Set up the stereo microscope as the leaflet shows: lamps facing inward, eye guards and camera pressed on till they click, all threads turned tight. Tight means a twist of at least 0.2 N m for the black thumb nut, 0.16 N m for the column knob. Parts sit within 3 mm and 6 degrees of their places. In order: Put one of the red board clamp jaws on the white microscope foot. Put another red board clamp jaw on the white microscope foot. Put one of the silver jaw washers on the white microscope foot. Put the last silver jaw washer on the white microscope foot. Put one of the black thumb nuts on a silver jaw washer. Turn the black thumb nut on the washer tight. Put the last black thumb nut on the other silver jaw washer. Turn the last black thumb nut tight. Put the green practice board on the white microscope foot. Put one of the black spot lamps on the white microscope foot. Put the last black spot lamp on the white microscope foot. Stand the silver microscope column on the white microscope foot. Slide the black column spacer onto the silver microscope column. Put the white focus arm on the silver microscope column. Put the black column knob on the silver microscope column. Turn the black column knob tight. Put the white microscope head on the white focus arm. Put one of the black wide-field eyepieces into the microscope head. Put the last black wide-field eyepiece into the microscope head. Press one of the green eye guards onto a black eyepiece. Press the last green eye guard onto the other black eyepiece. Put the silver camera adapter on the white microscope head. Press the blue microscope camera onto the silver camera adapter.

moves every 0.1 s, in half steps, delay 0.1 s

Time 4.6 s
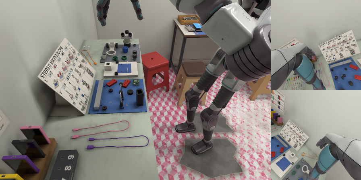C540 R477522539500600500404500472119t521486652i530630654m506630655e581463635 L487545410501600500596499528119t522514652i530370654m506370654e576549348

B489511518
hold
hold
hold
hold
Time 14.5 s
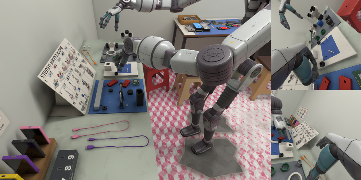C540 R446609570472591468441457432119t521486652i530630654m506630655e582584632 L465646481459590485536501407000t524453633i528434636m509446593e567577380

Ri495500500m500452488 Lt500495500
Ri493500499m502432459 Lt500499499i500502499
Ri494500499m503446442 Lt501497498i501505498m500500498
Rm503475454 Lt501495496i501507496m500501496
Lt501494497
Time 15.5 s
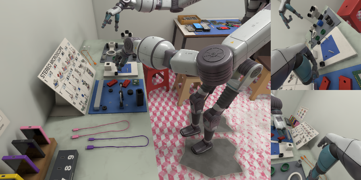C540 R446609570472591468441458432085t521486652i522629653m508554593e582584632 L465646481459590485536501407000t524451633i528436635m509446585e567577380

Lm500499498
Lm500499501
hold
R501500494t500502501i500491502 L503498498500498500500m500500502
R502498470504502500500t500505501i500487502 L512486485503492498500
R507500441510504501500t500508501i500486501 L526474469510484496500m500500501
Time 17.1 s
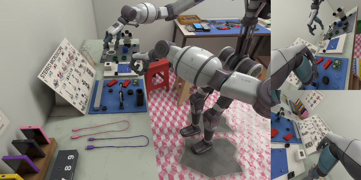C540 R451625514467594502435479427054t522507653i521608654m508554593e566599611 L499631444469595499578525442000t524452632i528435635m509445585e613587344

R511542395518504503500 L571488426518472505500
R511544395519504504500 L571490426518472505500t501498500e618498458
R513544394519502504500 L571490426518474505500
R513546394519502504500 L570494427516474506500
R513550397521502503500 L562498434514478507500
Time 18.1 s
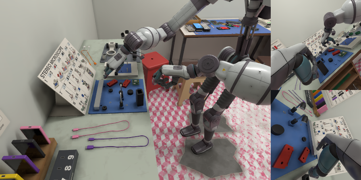C540 R456648467463587532433498426053t522508653i522608654m508554593e554619564 L527629415459591509589542482000t524452633i528435636m509445585e662585332

R503520482504500500500
R502512492503500501500
hold
Lt500499499
hold
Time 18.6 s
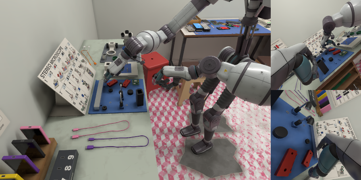C540 R457651464463587534433500426053t522508653i522608654m508554593e554620560 L528629415459591509589542482000t524452633i528435636m509445585e663586332

hold
R499518498
R497536499
R497544499
R497536499
R500522500
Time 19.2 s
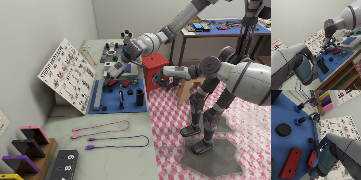C540 R456657464463587534433500426053t522508653i522608654m508554593e556621560 L528629415459591509589542482000t524452633i528435636m509445585e663586332

hold
hold
Rt500503500i500497500
Rt500506500i500494500
Rt500506500i500494500
Rt500506500i500494500
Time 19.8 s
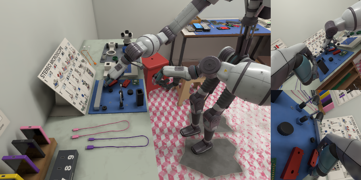C540 R456659464463587534433500426048t522511653i521605654m508554593e557621560 L528629415459591508589542482000t524452633i528435636m509445585e663586332

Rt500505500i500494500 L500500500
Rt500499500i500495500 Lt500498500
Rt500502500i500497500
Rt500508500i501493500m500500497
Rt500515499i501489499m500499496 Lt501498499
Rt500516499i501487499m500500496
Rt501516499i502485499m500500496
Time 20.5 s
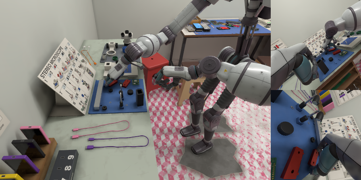C540 R456659464463587534433500426042t521515653i521600654m508554590e557621560 L528629415459591508589542482000t524452633i528435636m509445585e663586332

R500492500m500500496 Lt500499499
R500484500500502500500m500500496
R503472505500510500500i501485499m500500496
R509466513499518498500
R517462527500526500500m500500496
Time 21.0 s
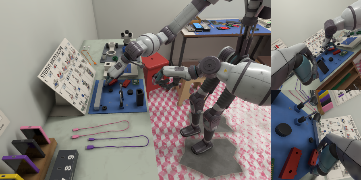C540 R457655465465587535429500429040t522516653i522599655m509554584e556622559 L528629415459591508589542482000t524452633i528435636m509445585e663586332

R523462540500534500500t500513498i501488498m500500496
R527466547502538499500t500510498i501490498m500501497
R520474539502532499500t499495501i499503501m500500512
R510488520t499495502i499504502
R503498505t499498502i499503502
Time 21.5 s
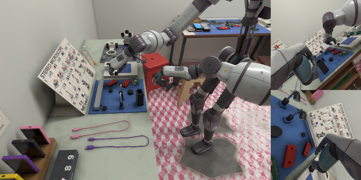C540 R462647474475587542414499450012t522535651i523580653m509554582e560624558 L528629415459591509589542482000t524452633i528435636m509445585e663586332

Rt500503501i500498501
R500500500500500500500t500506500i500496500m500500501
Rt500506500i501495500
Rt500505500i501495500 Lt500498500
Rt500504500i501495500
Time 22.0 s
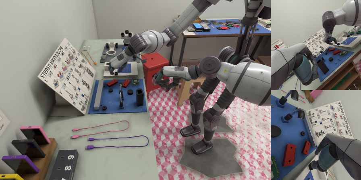C540 R463647475476587543413500451011t521536653i523580655m509554593e560624558 L528629415459591509589542482000t524452633i528435636m509445585e663586332

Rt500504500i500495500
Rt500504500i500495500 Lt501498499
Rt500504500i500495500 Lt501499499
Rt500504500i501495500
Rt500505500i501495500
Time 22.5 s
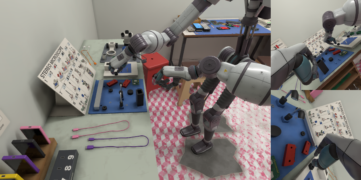C540 R463647475476587543413500451002t522541653i524573655m509554593e560624558 L528629415459591509589542482000t524452633i528435636m509445585e663586332

Rt500505500i501495500
Rt500505500i501495500
R502496499497496499500t500496500i499506500
R505488497492488495500t499491500i498511500
R513484494487482491500t500488500i498514500
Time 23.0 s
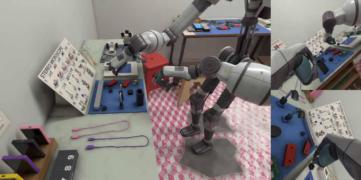C540 R463647475476587542413500450000t522547653i525568655m509554593e560624558 L528630415459591509589542482000t524452633i528435636m509445585e663586332

R523484488482476487500t500488500i499512500
R528492484480470487500t500488500i499511500
R529498482479468485500t500488500i499511500
R530506481482470483500t500489500i498511500
R528508480482470483500t500489500i499511500
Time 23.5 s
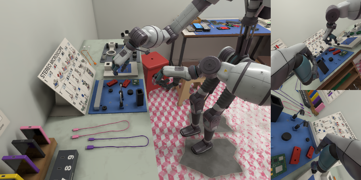C540 R470645470478595521429499430025t521526653i522590655m509554593e562623568 L528629415459591509589542482000t524452633i528435636m509445585e663586332

R525510479481470481500t500489500i499511500
R524516482483470480500t500488500i500511500
R521518484485472481500t500490500i500510500
R516518488488474481500t500493500
R511516491490480485500
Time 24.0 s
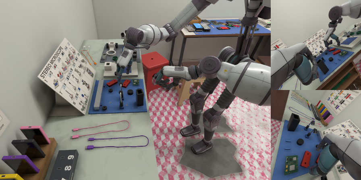C540 R476648465489599505447499415048t521511654i521605655m509554593e561621572 L528629415459591509589542482000t524452633i528435636m509445585e663586332

R506516494492486488500
R503514498495490492500
R500506500497494495500
R500504500
R500502500499498498500
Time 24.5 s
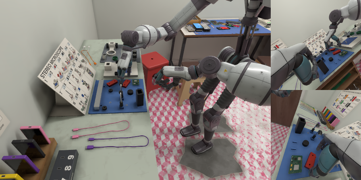C540 R478651463498600499459498409053t521508654i521608655m509554593e559619573 L528629415459591508589542482000t524452633i528435636m509445585e663586332

hold
hold
hold
R500516500
R501532497
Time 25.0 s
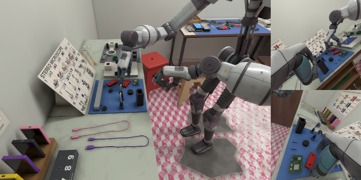C540 R478652463499600498459498409053t521508654i521608655m509554593e559619573 L528629415459591509589542482000t524452633i528435636m509445585e663586332

R502540499
R500534500
R500522500
hold
hold
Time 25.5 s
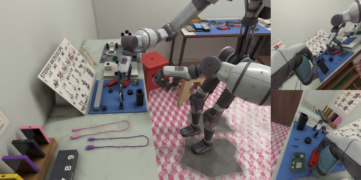C540 R478659463499600498459498409054t521507653i521608655m509554593e561621572 L528629415459591508589542482000t524452633i528435636m509445585e663586332

hold
R500504500500500500500t501501500i500502500
Rt500505500i500498500
Ri500498499
Ri500499499
Ri500497500
Ri500494500
hold
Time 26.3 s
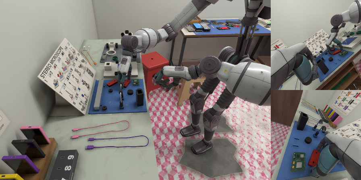C540 R478659463499600499459499409052t521508653i522607655m509554593e561621572 L528629415459591508589542482000t524452633i528435636m509445585e663586332

Ri500495500
Ri499500500
Ri500501500
Rt500501500i500499500
Rt501505500i501495500m500500499
Rt501510500i501490500m500500496
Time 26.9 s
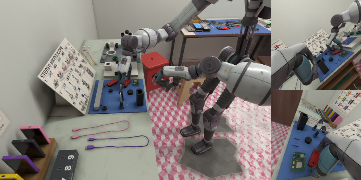C540 R478659463499600499459499409049t521508653i521602655m509554593e561621572 L528629415459591508589542482000t524452633i528435636m509445585e663586332

Rt501516500i502486499
Rm500500496
Rt501518499i501487498m500500496
Rm500500496
Rm500500496
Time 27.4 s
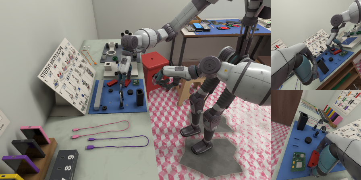C540 R478659463499600499459499409044t521510653i522595655m509554586e561621572 L528629415459591508589542482000t524452633i528435636m509445585e663586332

Rm500500496
Rm500500496
hold
Rm500501497
hold
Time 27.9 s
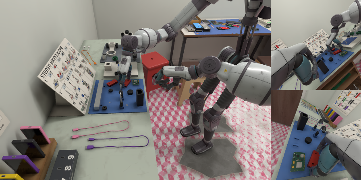C540 R478659463499600499459499409044t521510653i522595655m509554581e561621572 L528629415459591508589542482000t524452633i528435636m509445585e663586332

R500502500
R500494500
R500486500498502501500
R498476504500510500500
R499472513500520500500
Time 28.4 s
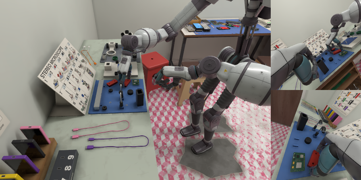C540 R478658463499600499458498409044t521511653i521596654m509555579e561621572 L528629415459591508589542482000t524452633i528435636m509445585e663586332

R498468523500528500500
R496470531500534500500
R494472535500538500500
R495476537500540500500
R494476539500538500500
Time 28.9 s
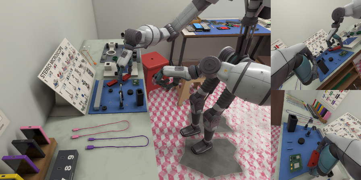C540 R477650469499600499437498423044t521511653i521596654m509555579e565622575 L528629415459591509589542482000t524452633i528435636m509445585e663586332

R494478539503538501500
R493480540503538501500
R495482541503538501500
R494484542500538500500
R494486542500538500500
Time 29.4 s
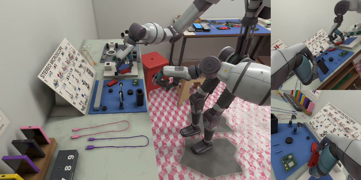C540 R476644481498600499412498453044t521511653i521596654m509555579e572626576 L528629415459591509589542482000t524452633i528435636m509445585e663586332

R492490543503538501500
R494492542503538501500
R494498539502534499500
R496504531502528499500
R497506521503522501500
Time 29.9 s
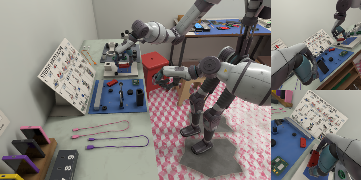C540 R474642492499600499402498482044t521511653i521596654m509555579e576629574 L528629415459591509589542482000t524452633i528435636m509445585e663586332

R498510511503516501500
R499510506502510499500
Lt500498500
R500504500501502502500
Lt500498499
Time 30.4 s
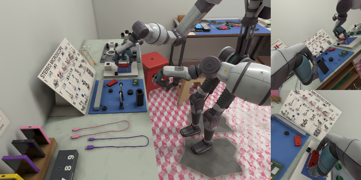C540 R473644495499600500400499495044t521511653i521596654m509555579e578631572 L528629415459591509589542482000t524452633i528435636m509445585e663586332

hold
hold
R503506501499500498500
R503512501
R501512502
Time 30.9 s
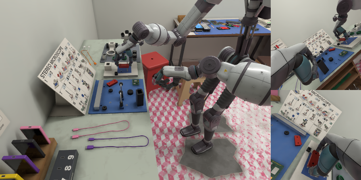C540 R474646495499600500400499495044t521511653i521596654m509555579e579631572 L528630415459591509589542482000t524452633i528435636m509445585e663586332

R500508500
R500510500
R500516500
R500520500 Lt500499500i500501499
R500522500
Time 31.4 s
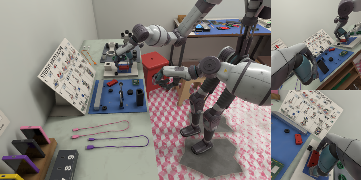C540 R474649495499600500400499495044t521511653i521596654m509555579e580631572 L528630415459591509589542482000t524452633i528435636m509445585e663586332

R502522499
R502522499 Lt501499499
R500520500
R500516500
R500508500498500501500
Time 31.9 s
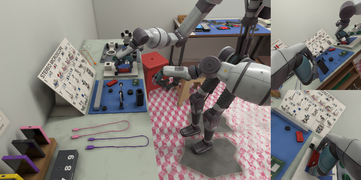C540 R474655495499600500400499495044t521511653i521596654m509555579e582632572 L528629415459591508589542482000t524452633i528435635m509445585e663586332

hold
R500500500
Rt500516499i502486498
Rt500512499i502489499
Rt500504500i500496500
R500498500t500499500i499500500
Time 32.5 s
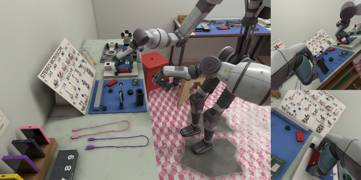C540 R474655495498600499400498495044t521511653i522596655m509555579e583633572 L528629415459591508589542482000t524452633i528435635m509445585e663586332

Ri500501500
Rt500499500
Ri500501500
Rt500497500i500503500
Rt501494500i500509500m500499504
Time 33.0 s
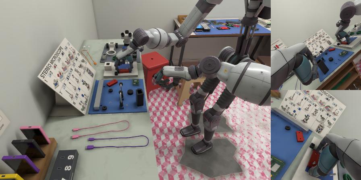C540 R474655495498600499400498495048t521509653i521598655m509555579e583633572 L528629415459591509589542482000t524452633i528435635m509445585e663586332

Ri500510500m500499508
Rt500498500m500498509
Rt500502500i500502500m500500508
R500498500t500503500m500501506
R500484500t500503500m500501504
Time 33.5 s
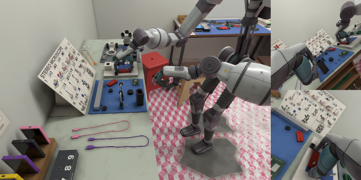C540 R474655495498600499400498495055t521506653i521608655m509554591e583633572 L528630415459591509589542482000t524452633i528435635m509445585e663586332

R500470500t500502500
R500464500
R500468500 Lt500498500i500502499
R500480500
hold
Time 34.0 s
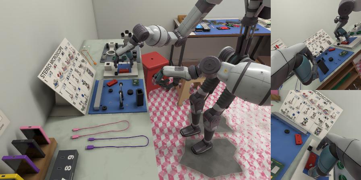C540 R474648495498600499400498495054t521507653i521608655m509554593e581632572 L528629415459591508589542482000t524452633i528435635m509445585e663586332

R500500500
L500500500
R499498498500498500500t500502500i500499500 Li500501499
R496490490504492500500t500503500i500498500
R489480479508484502500t500507500i500494500m500500498
R480480461511476502500t500501500i500500499m500500501 Lt500499499
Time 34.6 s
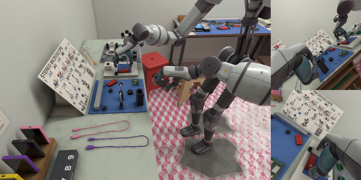C540 R473646494498600501400498491051t521509653i521607655m509554593e579631572 L528630415459591508589542482000t524452633i528435635m509445585e663586332

R475488450514470503500t500499500i500501500m500500501
R471494443514466503500
R471500443514466503500
R472504442513466506500
R472508442512466507500
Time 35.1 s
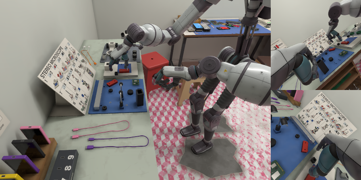C540 R466644481493599513407499463050t522510653i521607655m509554593e566626567 L528630415459591508589542482000t524452633i528435635m509445585e663586332

R473514443512466507500
R474518445512468507500
R477520453510472508500
R482520461507476507500
R489520476504480507500
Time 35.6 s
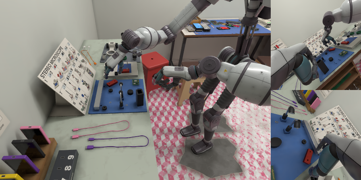C540 R458648467482596521421499439050t522510653i521607655m509554593e556621561 L528630415459591508589542482000t524452633i528435635m509445585e663586332

R494520487502486506500
R497514495500490504500
R500508496
R499504498500498500500
hold
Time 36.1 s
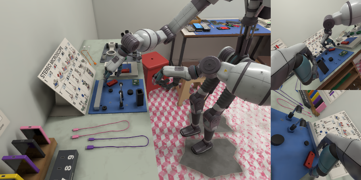C540 R457651464477595521428498431050t522510653i521607655m509554593e555620560 L528629415459591508589542482000t524452633i528435635m509445585e663586332

hold
hold
R502516499 Li501502499
R502534499
R502542499
R498534501 Li500502499
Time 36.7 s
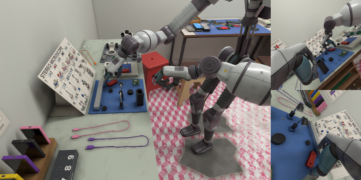C540 R457655464477595521428498431050t522510653i521607655m509554593e556621560 L528630415459591508589542482000t524452633i528435635m509445585e663586332

R498522501
R500508500
hold
hold
Rt501502500i500499500
